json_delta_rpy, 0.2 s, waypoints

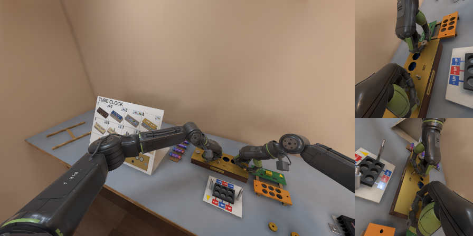R 534 -193 837, 0 0 -100, 42 91 0, 7, tips 18 31 107, 18 62 108, 6 44 63, -10 41 57, -22 41 52. L 552 -53 830, 2 -3 -100, -53 85 -3, 0, tips 18 -40 101, 20 -55 102, 7 -44 72, -10 -41 64, -21 -40 58. Base. Camera 107 18 1326, 84 18 -52, 21 -98 0

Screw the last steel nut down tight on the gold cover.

{"right": {"position": {"x": 0.9, "y": 0.4, "z": -0.8}, "rotation": {"roll": 0.1, "pitch": 0.0, "yaw": 6.5}, "grip": 0.13, "thumb": {"thumb_x": 0.0, "thumb_y": -5.0, "thumb_z": 1.0}, "index": {"index_x": 0.0, "index_y": 4.0, "index_z": -1.0}, "middle": {"middle_x": 0.0, "middle_y": -0.9, "middle_z": 0.9}, "ring": {"ring_x": 0.0, "ring_y": -0.8, "ring_z": 0.8}, "little": {"little_x": 0.2, "little_y": 0.1, "little_z": 0.5}}, "left": {"position": {"x": -4.6, "y": 4.9, "z": -23.7}, "rotation": {"roll": 1.7, "pitch": 1.1, "yaw": -0.1}, "grip": 0.02, "thumb": {"thumb_x": 0.0, "thumb_y": 5.7, "thumb_z": 4.9}, "index": {"index_x": -1.1, "index_y": -4.4, "index_z": 5.8}, "middle": {"middle_x": -0.1, "middle_y": -0.1, "middle_z": -0.5}, "ring": {"ring_x": -0.1, "ring_y": 0.6, "ring_z": -0.6}, "little": {"little_x": 0.3, "little_y": 0.0, "little_z": 0.0}}, "base": {"forward": 0.0, "left": -0.1, "turn_left": 0.0}}
